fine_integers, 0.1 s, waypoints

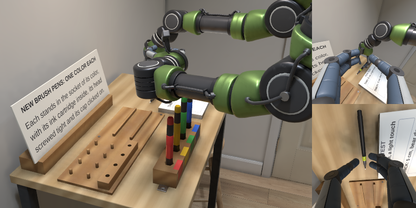R 575 -323 51, 0 1 -100, -100 0 0, 22, tips 0 -20 146, 12 19 147, -12 19 147. L 502 -161 229, 49 -87 -9, -87 -50 7, 21, tips 0 20 145, 12 -19 146, -12 -19 146. Base. Camera 194 777 585, 29 -83 -47, -94 -33 1
57511,-32285,5082,-22154,22218,54,2164,0,-1974,14552,1152,1869,14685,-1152,1932,14682,50210,-16097,22863,16784,-9053,14705,2132,0,1968,14522,1152,-1869,14636,-1151,-1879,14618,0,0,0

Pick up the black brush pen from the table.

57470,-32380,5130,-22286,22055,56,2141,0,-2002,14560,1152,1898,14717,-1152,1919,14687,50757,-16460,22966,15635,-9584,15140,2138,0,1990,14529,1151,-1861,14641,-1152,-1873,14624,-55,-30,-1
